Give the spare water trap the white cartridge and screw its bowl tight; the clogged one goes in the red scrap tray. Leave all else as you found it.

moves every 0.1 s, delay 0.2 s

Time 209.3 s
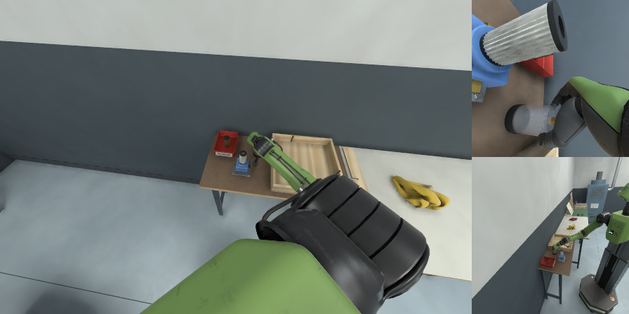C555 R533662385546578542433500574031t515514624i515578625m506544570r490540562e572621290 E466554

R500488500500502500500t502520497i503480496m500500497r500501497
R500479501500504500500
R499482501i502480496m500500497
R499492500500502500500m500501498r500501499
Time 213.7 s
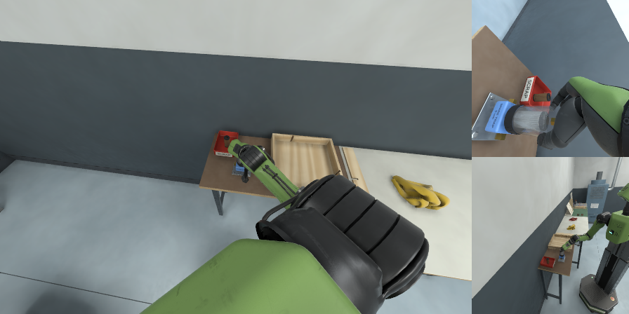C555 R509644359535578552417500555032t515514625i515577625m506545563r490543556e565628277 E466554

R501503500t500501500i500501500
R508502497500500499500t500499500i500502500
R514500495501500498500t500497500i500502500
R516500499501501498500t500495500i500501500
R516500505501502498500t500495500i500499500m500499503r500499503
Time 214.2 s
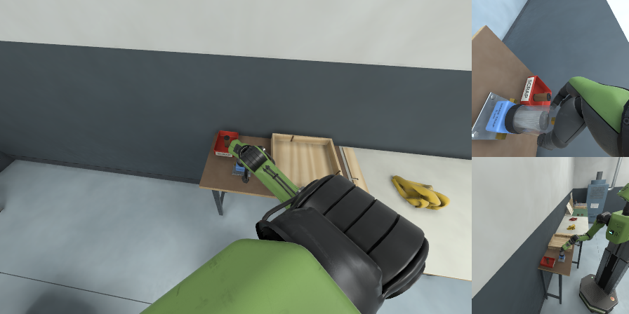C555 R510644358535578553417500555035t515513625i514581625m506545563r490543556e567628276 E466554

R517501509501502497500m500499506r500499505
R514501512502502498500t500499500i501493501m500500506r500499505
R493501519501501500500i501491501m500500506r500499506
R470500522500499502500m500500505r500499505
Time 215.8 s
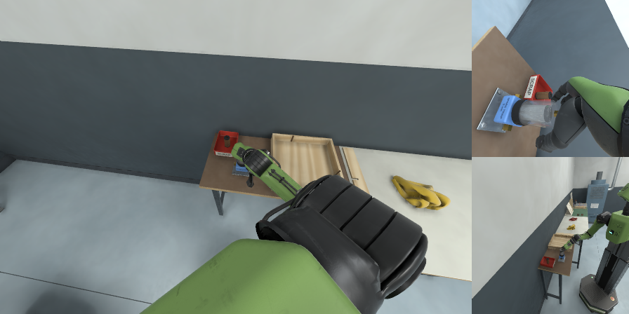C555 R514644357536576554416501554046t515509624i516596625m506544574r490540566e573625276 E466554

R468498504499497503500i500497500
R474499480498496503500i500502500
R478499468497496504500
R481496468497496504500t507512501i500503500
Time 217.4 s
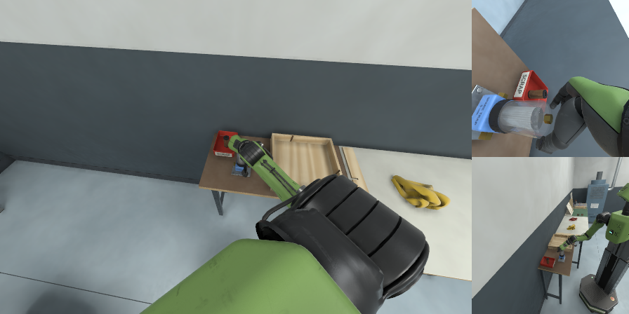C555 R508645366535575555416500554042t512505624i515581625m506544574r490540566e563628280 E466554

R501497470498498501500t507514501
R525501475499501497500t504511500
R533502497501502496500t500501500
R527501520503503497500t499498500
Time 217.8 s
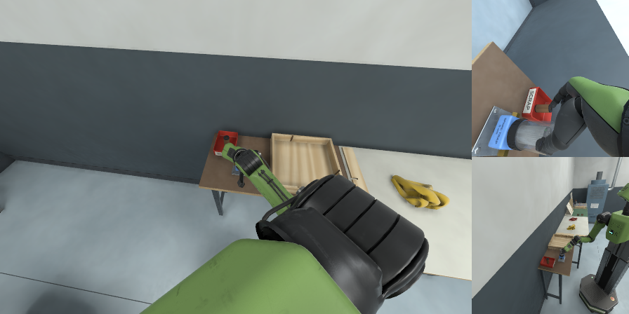C555 R504644353530579554413499549041t515508624i515585625m506544574r490540566e561631271 E466554

R521501532504504497500
R519502534503505496500t499498500i498489501
R500501532502503499500i498485501
R476500526501500502500i500489501
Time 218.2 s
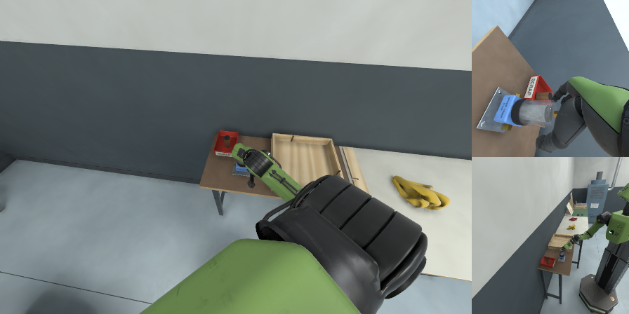C555 R514645357535575556415501552046t515509624i516597624m506544574r490540566e574625275 E466554

R468498503499497503500i500497500
R473498480498496503500i500502500
R478498468497496504500i500504500
R481496468497496504500t506511501
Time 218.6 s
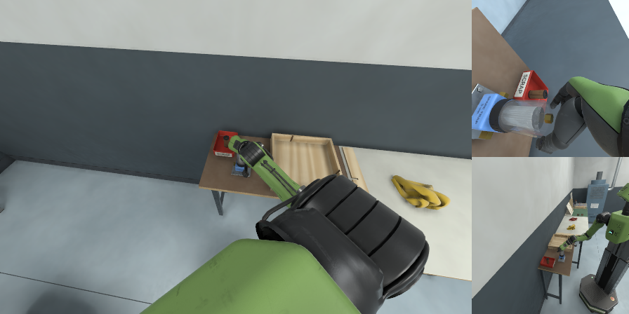C555 R509645366535575556415500553039t515508624i515582625m506544574r490540566e562628279 E466554

R501498470498498501500t506514501
R526501475499501497500t503511500
R534501497501502496500t500501500
R527501520503503497500
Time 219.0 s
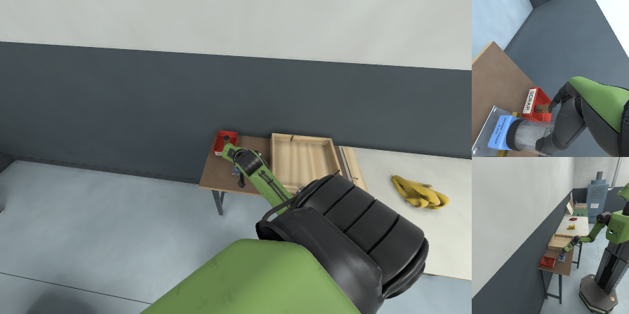C555 R504645353529578555412499548041t515508624i515585625m506544574r490540566e562631271 E466554

R520502532503504497500t499497500
R521502532503505496500t499498500i498488501
R518501520i499485501
R511500507i500487501
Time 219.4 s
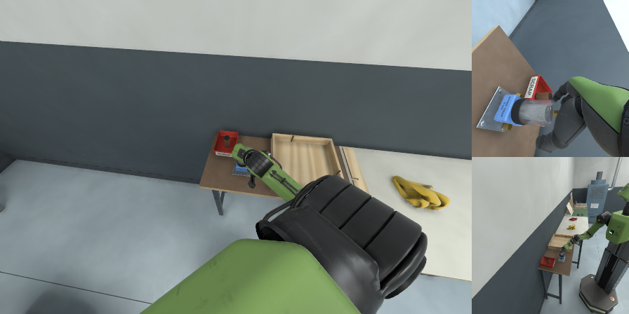C555 R514645357535575557414501551046t516509624i516597624m506544574r490540566e575624275 E466554

Ri500490500
hold
Ri502492500
R497500501
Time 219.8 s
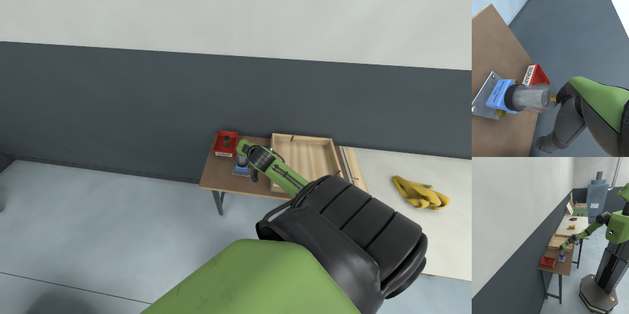C555 R519645362538573557416502554041t515508624i513586625m506544574r490540566e577621279 E466554

R481500510500499501500
R464500516500498503500i501497500
R464499501499497504500i500503500
R475499480497496503500i500506500
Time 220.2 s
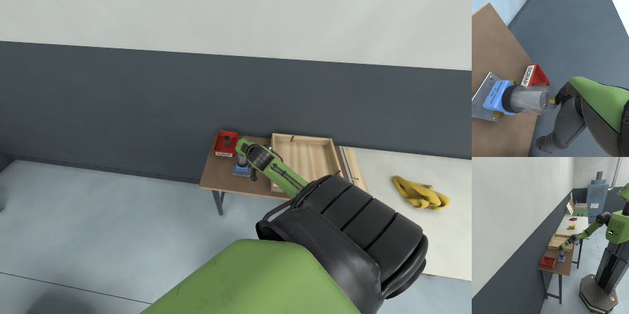C555 R518645363538573557416502554039t515508624i515581625m506544574r490540566e573624279 E466554

R481498467497496504500
R481496466497496504500t508511501i500503500
R500498470498498501500t507514501
R525501476499501497500t504510500i500501500
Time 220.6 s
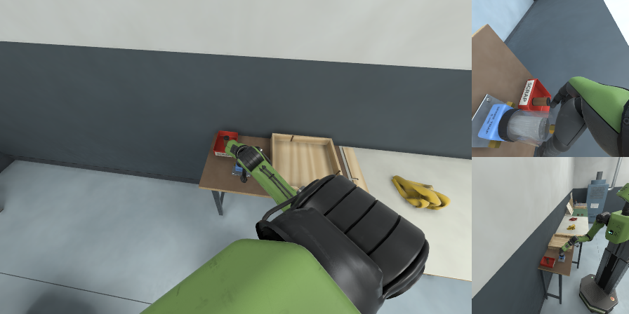C555 R504646359531577556413499549050t511498624i515584625m506544574r490540566e560630274 E466554

R534501498501502496500t500501500
R527501521503503497500t498497500
R520501532504504497500
R518502534503505496500i498489501
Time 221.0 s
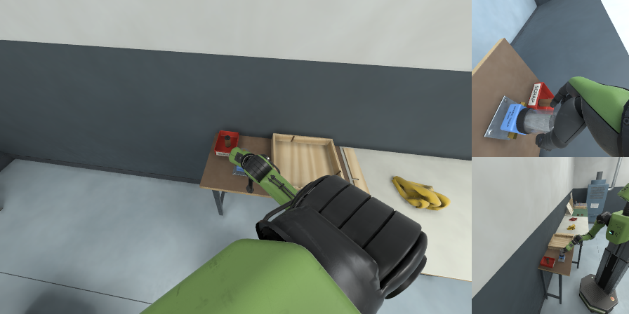C555 R511645351532576556413501549038t517512624i516586625m506544574r490540566e572627270 E466554

R499501532502503499500i498485502
R475500525501500503500i499488501
R467498503499497504500i500497500
R474498479498496503500i500502500
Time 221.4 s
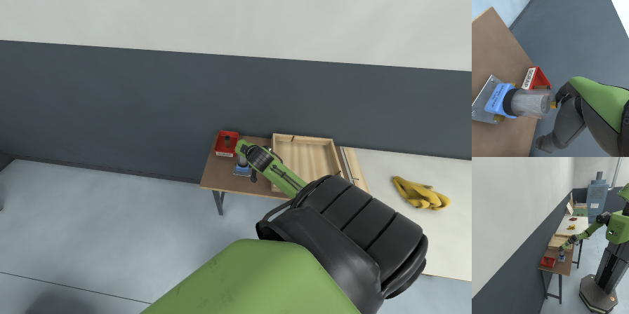C555 R516646363537573557415502553041t515508624i515586625m506544574r490540566e573624278 E466554

R479498468497496503500i501504500
R482496467497496504500t506511501i500503500
R502497470498498501500t506514501
R526500476499501497500t503511500
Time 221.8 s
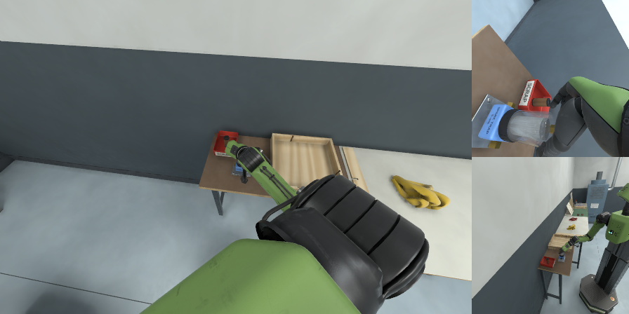C555 R504646359531576557413499548051t511498624i515584626m506544574r490540566e561630274 E466554

R533502498501502496500t500501500
R526502521503503497500
R520502532503504497500t499497500
R518502534503505496500t499498500i498489501
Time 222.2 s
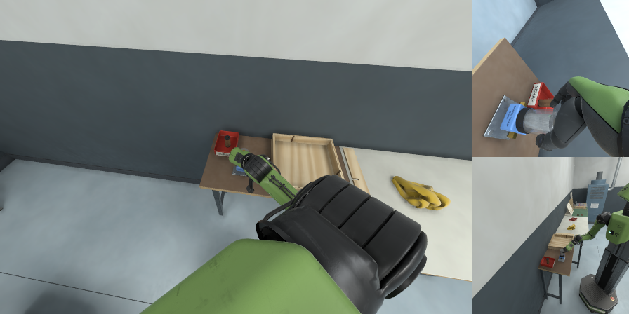C555 R511645351532576557412501548038t517512624i515586626m506544574r490540566e572627270 E466554

R500502534502503499500i498485501
R476500527501500502500i499487500
R468498503499498503500i500497500
R474497478497497503500i501502500
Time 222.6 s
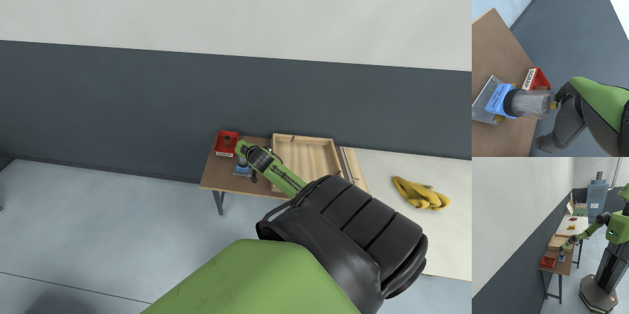C555 R515646363537573558414501552041t515508624i515586625m506544574r490540566e574624278 E466554

R479498467497496504500i501504500
R483497467497496504500t510510501
R504499469498499501500t516512502
R527502476499501498500t512512501
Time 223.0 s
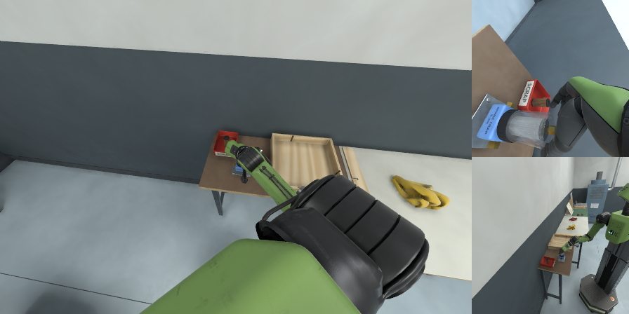C555 R504646359531576558412499548050t502499623i515584625m506544574r490540566e561630273 E466554

R533502499501502497500t502502500
R526501521503503497500t498498500
R519501532503504497500t496497500
R518503538503505496500i495494501
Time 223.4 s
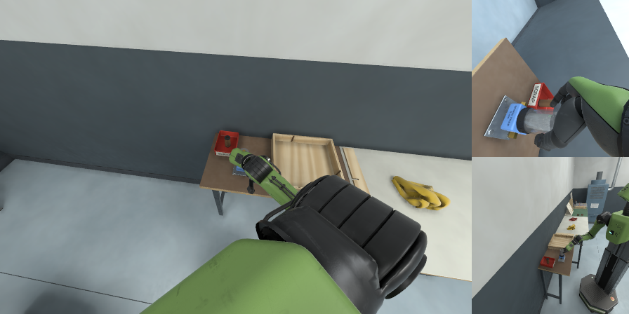C555 R511645351531576557412501547038t519511624i516586625m506544574r490540566e573626270 E466554

R501503540502504499500i495487501
R478501529500501502500i497487501
R470497502499498503500i499496500
R478496479498497502500i500501500
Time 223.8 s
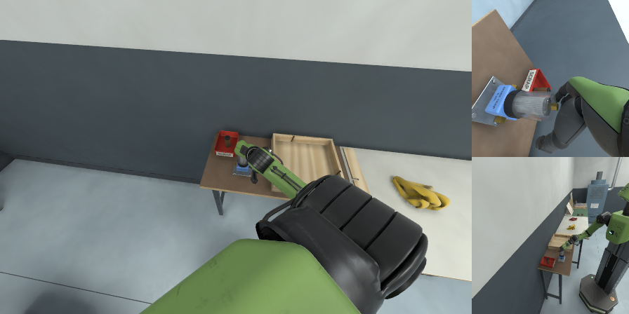C555 R515646363536572559414501551042t515508624i515587625m506544574r490540566e574624277 E466554

R497497475i501503500
R510498482499500500500t513507501
R510500493t512508501
R504500499t504503500
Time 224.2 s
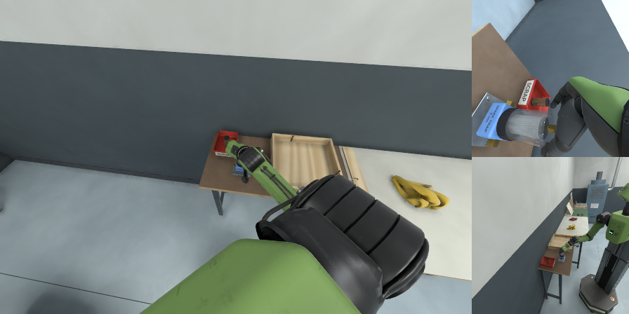C555 R507646360532574559412500548046t507502623i515584625m506544574r490540566e565629275 E466554

R501500501t499500500
R501500500
Rt498504500i500496500
Rt499512500i500488500
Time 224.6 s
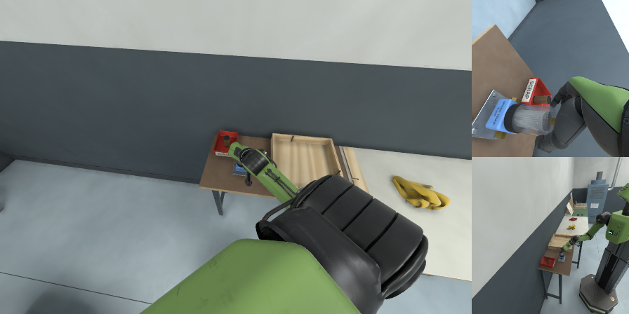C555 R509645358533574558412500548040t517509624i515585625m506544574r490540566e568628274 E466554

Rt500512500i500488500
Rt501506500i501493500m500500499
Rt501518497i502482497m500500497r500500497
Rt502530493i503471493
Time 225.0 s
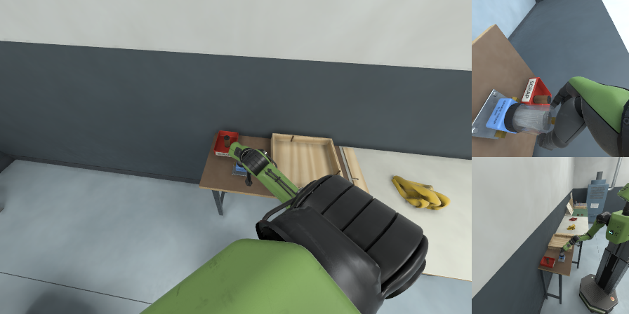C555 R509646358533574558413500548033t515514624i515581626m506544574r490540566e568628274 E466554

R500500500499501501500t502530493i503470493m500500497r500500497
R500499501496506503500t502533492i504467491m500500497r500500497
R500499502493512505500t502532492m500500497
R500499503491515506500m500500497r500500497
